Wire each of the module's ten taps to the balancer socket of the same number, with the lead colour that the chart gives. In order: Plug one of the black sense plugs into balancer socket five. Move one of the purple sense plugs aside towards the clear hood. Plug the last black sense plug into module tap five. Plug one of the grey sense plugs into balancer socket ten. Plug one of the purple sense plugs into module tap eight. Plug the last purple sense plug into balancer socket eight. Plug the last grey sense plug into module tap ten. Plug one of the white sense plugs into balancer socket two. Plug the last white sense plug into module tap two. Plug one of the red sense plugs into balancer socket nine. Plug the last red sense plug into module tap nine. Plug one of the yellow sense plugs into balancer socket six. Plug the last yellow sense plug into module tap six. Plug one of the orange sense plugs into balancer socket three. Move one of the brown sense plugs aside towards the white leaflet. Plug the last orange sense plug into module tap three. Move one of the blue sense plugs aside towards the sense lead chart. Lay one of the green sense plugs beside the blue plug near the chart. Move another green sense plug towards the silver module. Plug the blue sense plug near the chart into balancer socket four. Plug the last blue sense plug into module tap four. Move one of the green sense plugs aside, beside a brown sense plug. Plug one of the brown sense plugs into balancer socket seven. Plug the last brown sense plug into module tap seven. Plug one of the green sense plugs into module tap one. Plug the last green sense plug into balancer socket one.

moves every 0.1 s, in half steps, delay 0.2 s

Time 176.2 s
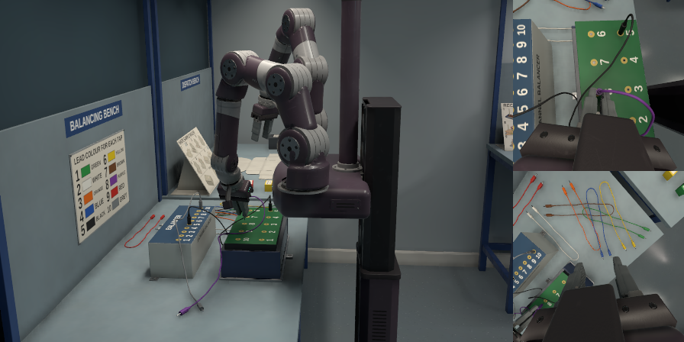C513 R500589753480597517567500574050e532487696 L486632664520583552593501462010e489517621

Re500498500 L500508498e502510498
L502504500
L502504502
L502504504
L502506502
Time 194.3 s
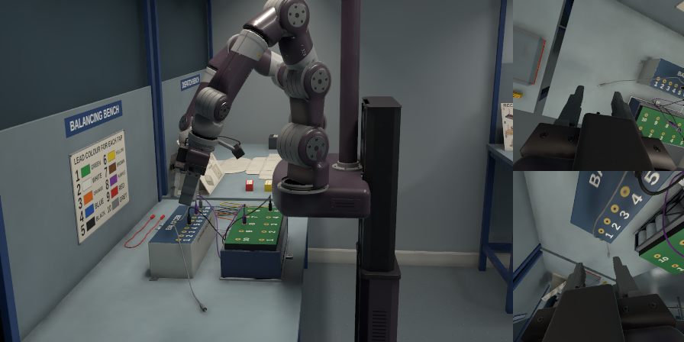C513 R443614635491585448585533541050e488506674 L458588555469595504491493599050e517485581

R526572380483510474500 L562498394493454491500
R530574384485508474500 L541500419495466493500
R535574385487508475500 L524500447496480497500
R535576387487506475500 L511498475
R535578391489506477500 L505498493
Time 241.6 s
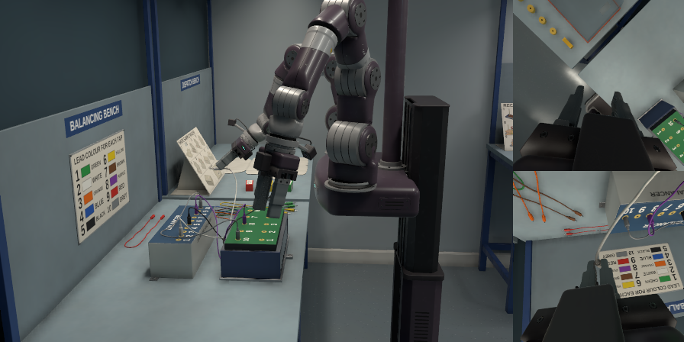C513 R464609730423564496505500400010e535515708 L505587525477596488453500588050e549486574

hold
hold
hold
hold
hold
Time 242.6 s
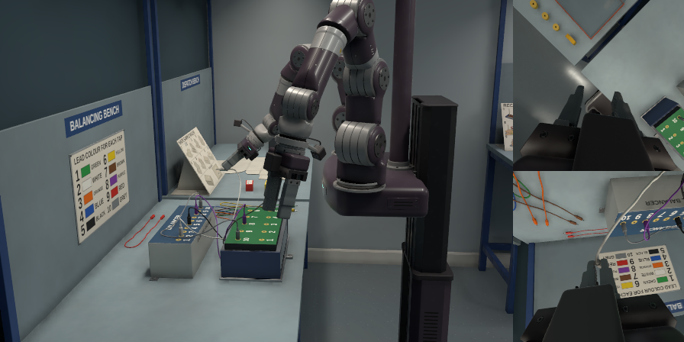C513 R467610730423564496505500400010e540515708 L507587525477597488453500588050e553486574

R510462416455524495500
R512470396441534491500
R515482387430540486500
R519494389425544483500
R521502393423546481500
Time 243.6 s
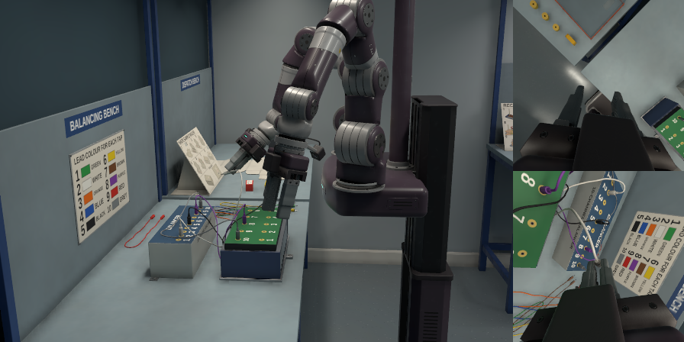C513 R474603689429567479449430450010e542501690 L507587525477597488453500588050e553486574

R550524413431554462500
R556528417435554460500
R560532416436554457500
R565542418440552457500
R565554422446548456500
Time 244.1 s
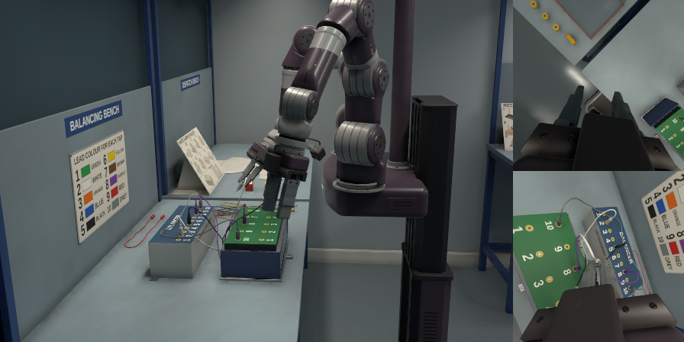C513 R486609663438571468422447533010e538501681 L507587525477597488453500588050e553486574

R556572443457542463500
R542582465468534470500
R524564485482522482500
R512538499
R506518503498502498500
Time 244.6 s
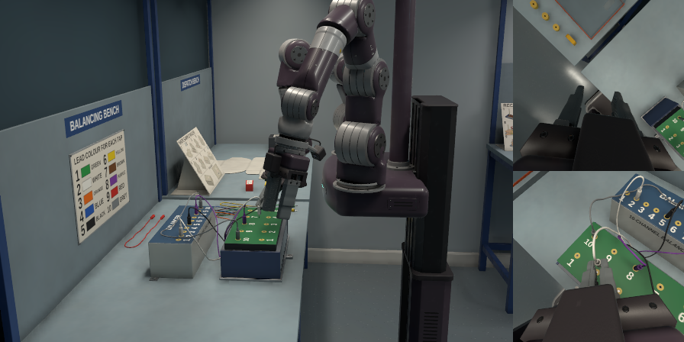C513 R499622647447575460433493574010e527512670 L507587525477597488453500588050e553486574

R502508502
R502504502
hold
hold
hold
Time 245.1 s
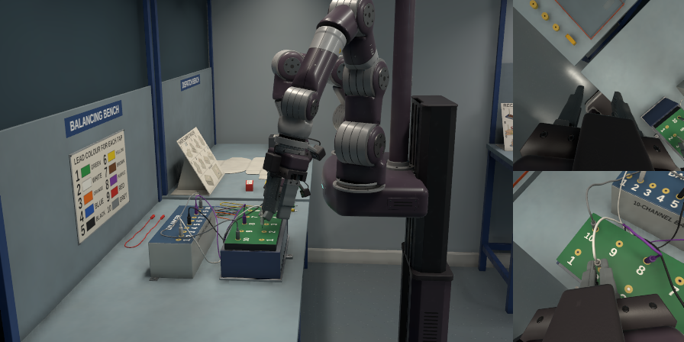C513 R501630646449576459438501579010e523518669 L507587525477597488453500588050e553486574

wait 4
R505502505
R509506509
R509508509498500500500
R505508505
R502508504
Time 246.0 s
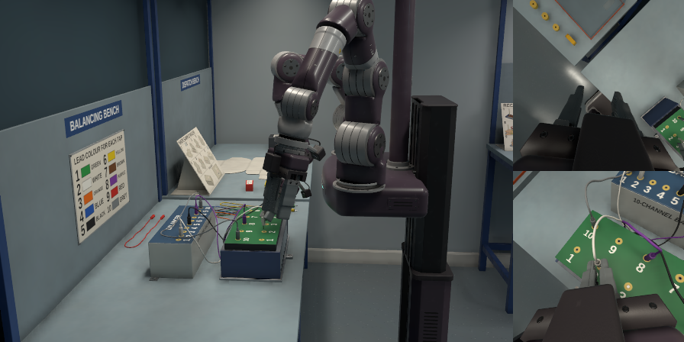C513 R502631647449576459438501579010e522519669 L507587525477597488453500588050e553486574

R500506500
R498504498
R498504498
R498506500
R500510502
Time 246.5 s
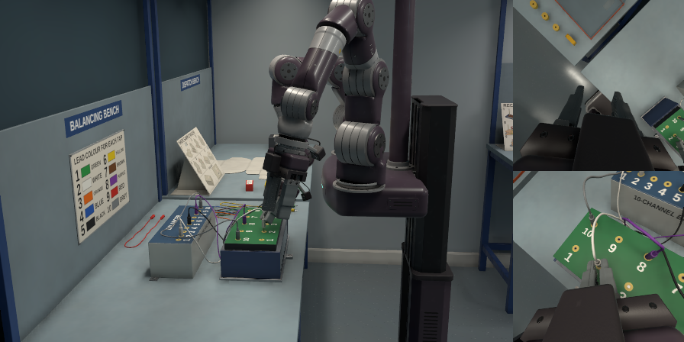C513 R502633647449575459438501579010e521522670 L507587525477597488453500588050e553486574

R500514502
R500516502
R500516502
R500518502
R500522502
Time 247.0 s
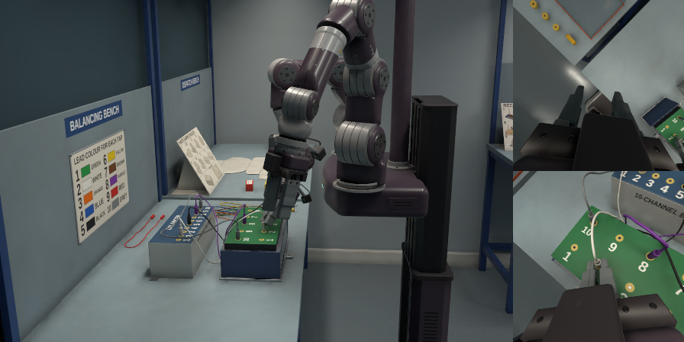C513 R502635647448575458438501579010e519524670 L507587525477597488453500588050e553486574

R500524502
R500518502
hold
hold
R502508502
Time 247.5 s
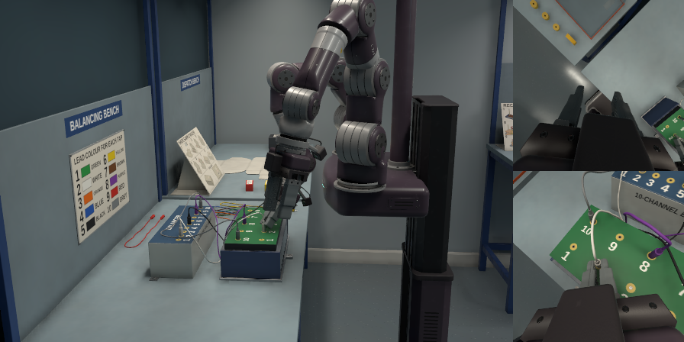C513 R502637647447573457438501579010e518527670 L508587525477597488453500588050e553486573

R502500504
R502496504
hold
R502494504
hold
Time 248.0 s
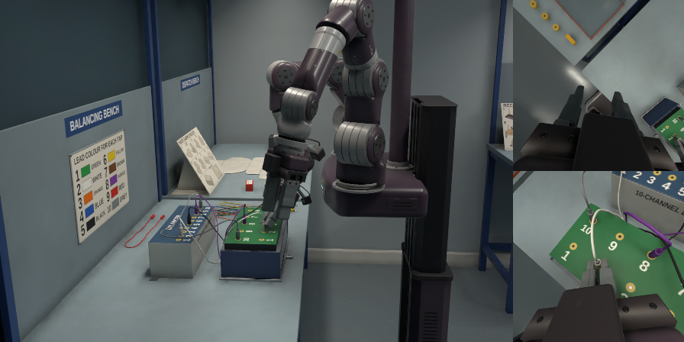C513 R502637647449575458438501579010e519526670 L507588525477597488453500588050e553486574

hold
R502500502
R502504504500500502510
R502504504500500502509
hold
R500500500
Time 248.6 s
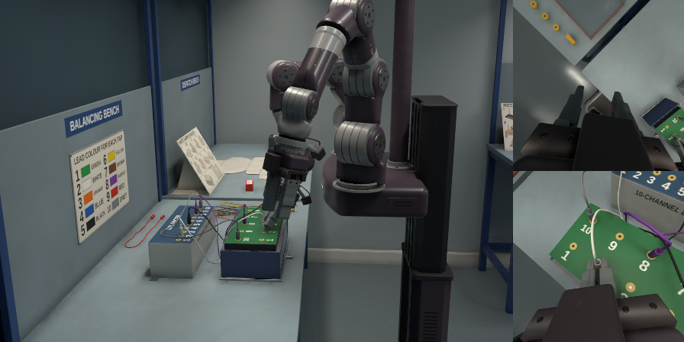C513 R503637647449575459438501579010e519526670 L507587525477597488453500588050e553486574

R502498500
R504494502
R507486505500498498500
R518470514504494498500
R529452523505488495500
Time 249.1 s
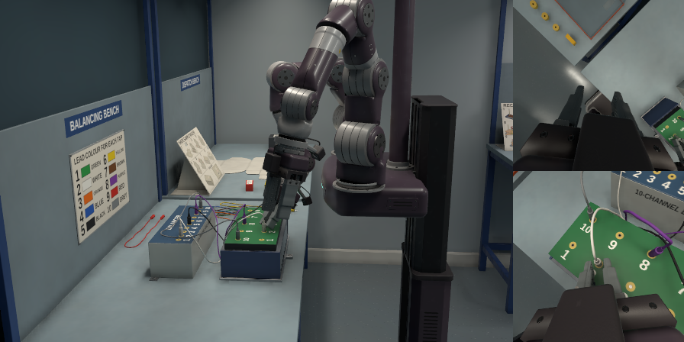C513 R503637647448575459438501579019e519526670 L507587525477597488453500588050e553486574

R542426531509482493500
R551404536511476491500
R536392528513474488500e625370531
R506396515513474488500
R453428496515474488500e563436488
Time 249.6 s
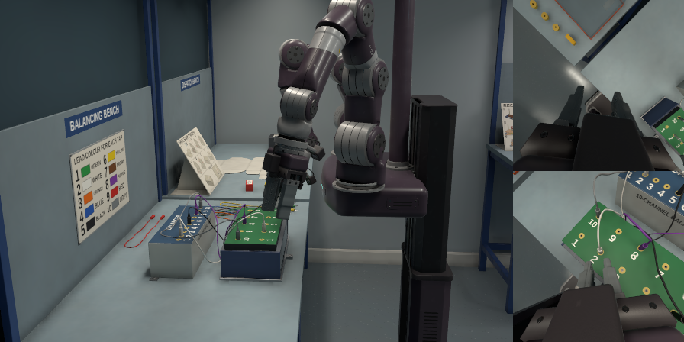C513 R511622653457580458429499571019e531507678 L507587525477597488453500588050e553486573

R409464477515474488500e491478479 Le502506504
R388484469515476490500e445500476 Le502506504
R396492472511478493500
R425496479507484495500
R456496487504492498500
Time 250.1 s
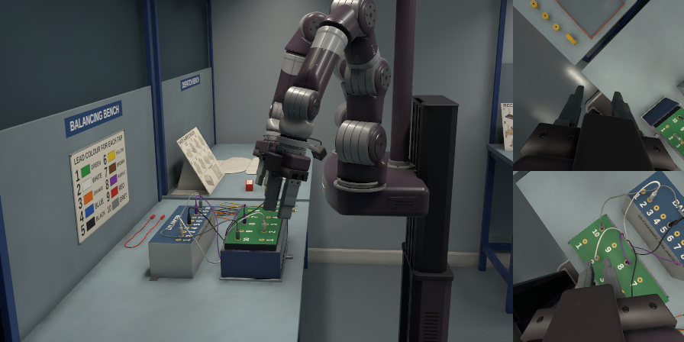C513 R498605651475589461415500553019e541491676 L508587525477597488453500588050e553486574

R483494494502496500500
hold
hold
hold
hold
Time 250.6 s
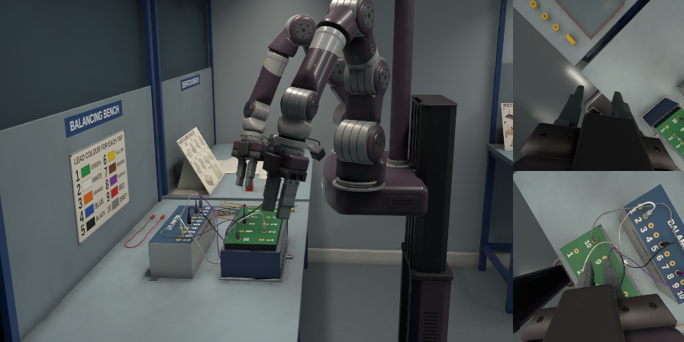C513 R487605647481591463411500545019e533493674 L507587525477597488453500588050e553486574

B507500500
B520500500
B535500501
B547500501
B555499501
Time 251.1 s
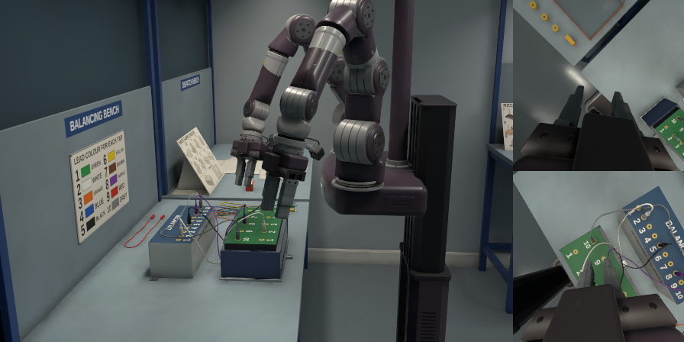C513 R485604648480591463411499545019e529493674 L506587525476596488453499588050e550486574

B559499501
B559499501
B555500501
B546500501
B535500501
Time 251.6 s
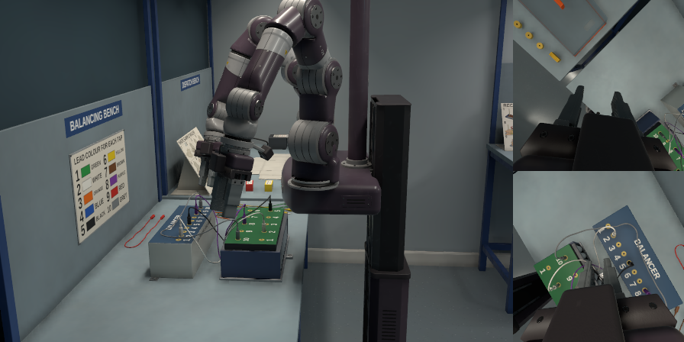C513 R456605651481591463411500545019e502493677 L476588529477597488452500588050e523486578

B520500500
hold
hold
hold
hold
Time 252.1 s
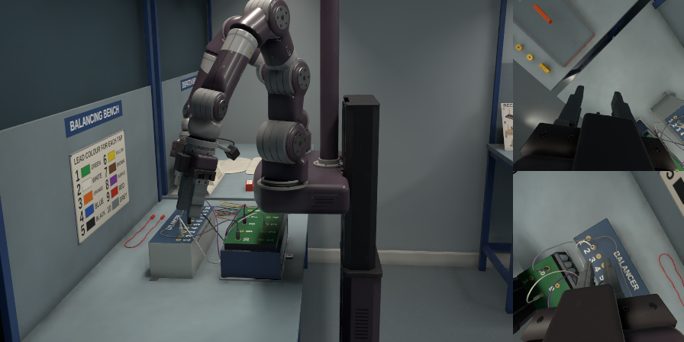C513 R440605653482591463411500545019e487492679 L461588531478597488452500588050e508486580

hold
hold
hold
hold
hold
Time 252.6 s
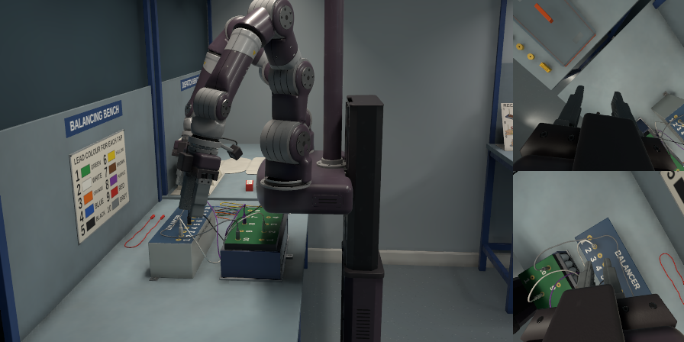C513 R441605653481591463411500545019e487493679 L462587530477597488452500588050e508486579

R493496513498508502500
R479496527494520503500
R457496547489540507500
R437494564485556512500
R422494577484566516500
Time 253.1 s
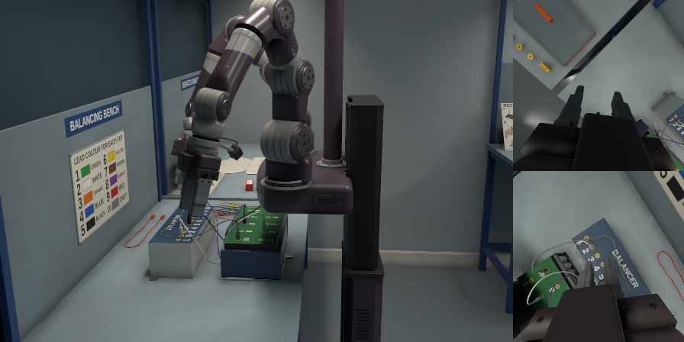C513 R439605655478590462414500550019e487493680 L462587530477597488452500588050e508486579

R415494582484572518500
R413496586484576520500
R416498592484576520500
R421500600486576518500
R427504603487578514500
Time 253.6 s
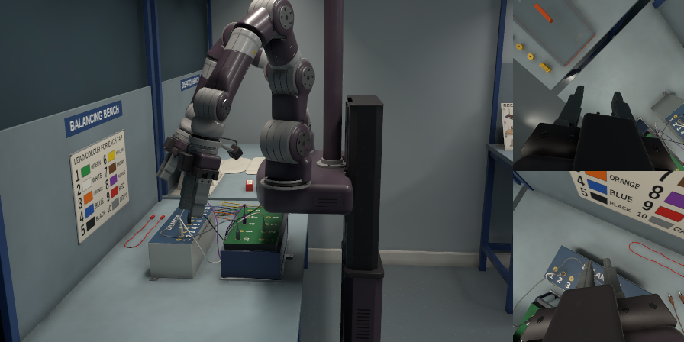C513 R419604674447580471455502589019e485498688 L462587531477597488452500588050e508486579

R439512604489576509500
R455524600490568501505
R484548588499542476500
R510566573506514451508e447524526 Le500502500
R518548550507500455500
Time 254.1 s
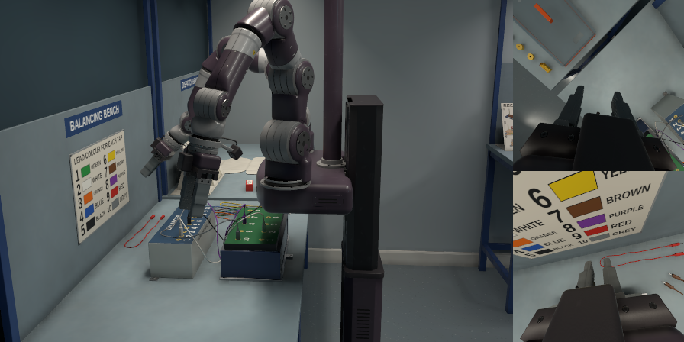C513 R402607699432573503518512598024e480508692 L462587530477597488452500588050e508486579

R516526530507496471500
R514512517504494481500
R515508510500492486500
R513508511498492486500
R513510511500492486500
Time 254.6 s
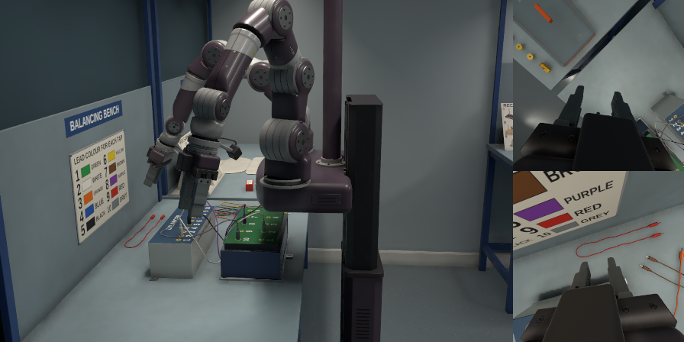C513 R404618710457590510524501597032e469510696 L462587531477597488452500588050e508486579

R512510513500492486500
R513510511500492486500
R513510511502492486500
R513508511502494486500
R515516522510478481505
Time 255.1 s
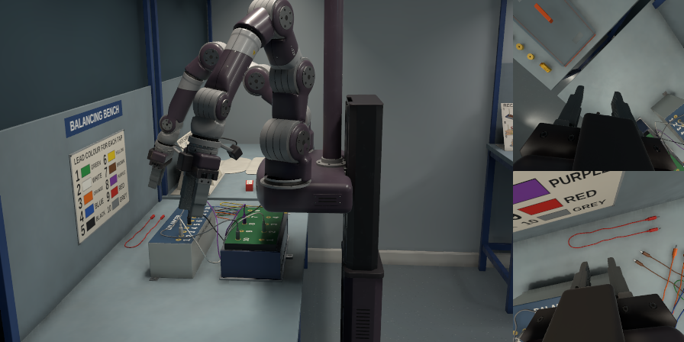C513 R407621713467594507518498598032e467512699 L462587531477597488452500588050e508486579

R517528542523446471500
R517538562534424466504
R510540573540418465500
R505538576542418463505
R501538578544418461500
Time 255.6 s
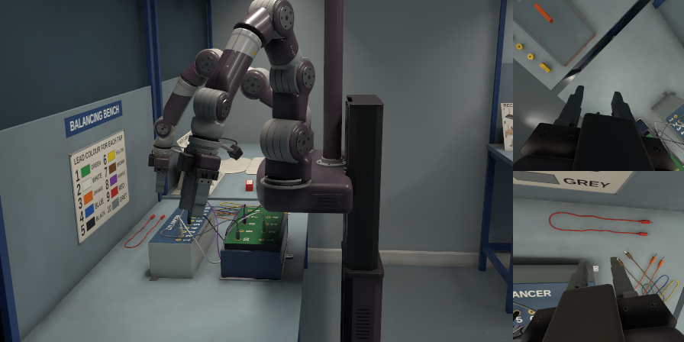C513 R411627721485598514481483597042e462518702 L462587530477597488452500588050e508486579

R497538581546420461503
R492540586546422459500
R486544588548426458500
R482550589550428458500
R478556585548434460500
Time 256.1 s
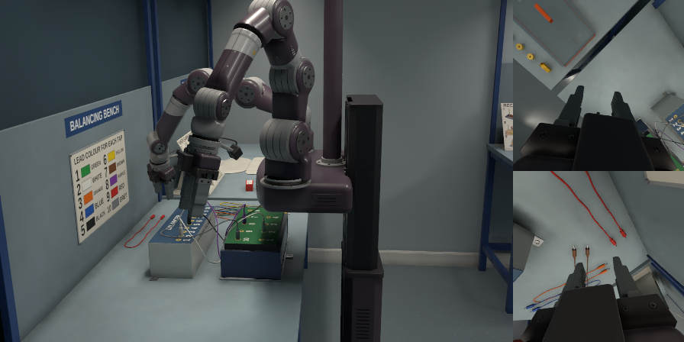C513 R410638742498589545416474548050e455534704 L462587531477597488452500588050e508486579

R477562577544444465500
R481558559535460476500
R490546533521478490500
R495528513510490499500
hold
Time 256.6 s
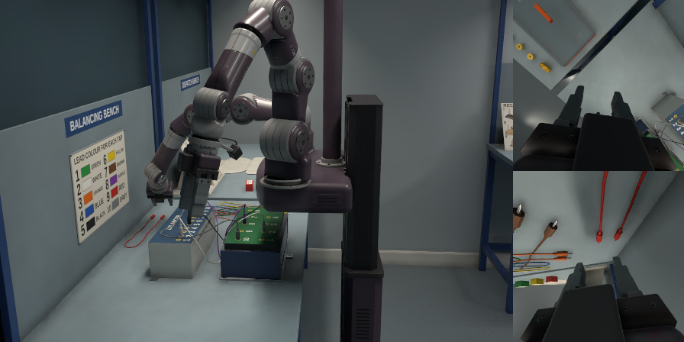C513 R405653762495568573400499494050e451561707 L462587531477597488452500588050e508486579

hold
R500498500
hold
R500502502500498500480
R498506500500494500500
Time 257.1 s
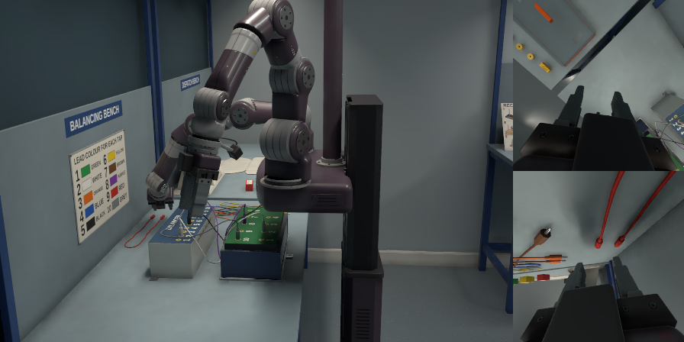C513 R404657764492564576401500489050e452567707 L462587531477597488452500588050e508486579

R496512500500486500500
R492518501500476500500
R492524501500472502500
R492528499500472502500
R496528498498478500500
